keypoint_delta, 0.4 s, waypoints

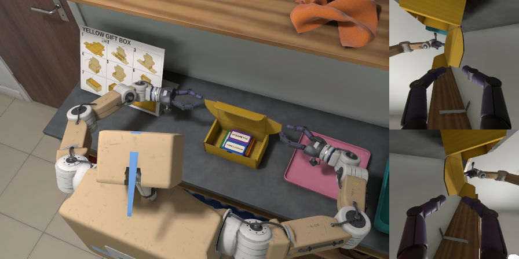R 189 1233 797, -75 7 66, -65 -25 -72, 32, tips 0 -25 146, 0 24 146. L -130 1235 961, 97 6 -23, 21 26 94, 31, tips 0 24 146, 0 -24 146. Base. Camera 1397, -9 83 56, 99 11 0

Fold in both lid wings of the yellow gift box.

R504513505515473514503499508t500500500 L504512510502472516502500503t500500500i500500500 B500500500
